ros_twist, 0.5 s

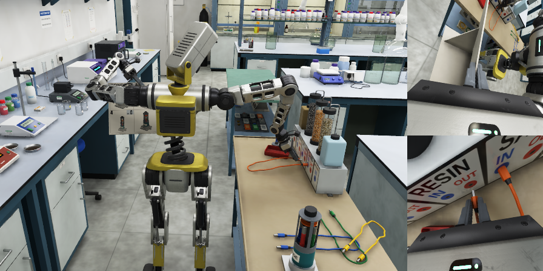R 173 -627 60, -7 -58 -81, -97 23 -8, 14. L 415 259 378, -25 -70 -67, -86 -15 48, 3. Base. Camera -1538 -180 886, 92 3 -38, 5 -100 2

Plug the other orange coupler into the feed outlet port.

right_twist: {linear: {x: 0.208, y: 0.020, z: 0.147}, angular: {x: -0.05, y: -0.63, z: 0.31}}
right_gripper: {position: 0.000}
left_twist: {linear: {x: 0.000, y: 0.000, z: 0.000}, angular: {x: 0.00, y: 0.00, z: 0.00}}
left_gripper: {position: 0.000}
cmd_vel: {linear: {x: 0.000, y: 0.000}, angular: {z: 0.000}}
